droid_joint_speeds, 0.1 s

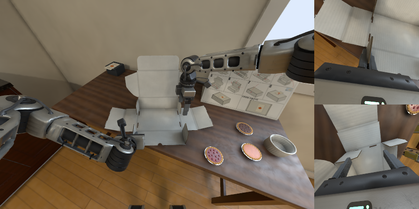R joints 101 23 -120 78 -68 73 -44, 488 -132 104, -14 0 -99, -99 -2 14, 94. L joints 71 32 -121 129 9 -90 117, 369 108 30, 71 2 -71, 3 -100 0, 2. Torso joints 470. Base. Head 0 46. Camera 119 0 494, 70 0 -72, 0 -100 0

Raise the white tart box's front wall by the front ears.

[0.00, 0.00, 0.00, 0.00, 0.00, 0.00, 0.00, 0.14, 0.22, 0.09, 0.30, -0.05, 0.88, 0.32, -0.39, 1.00, 0.000, 0.000, 0.000, 0.00, 0.00, 0.00]
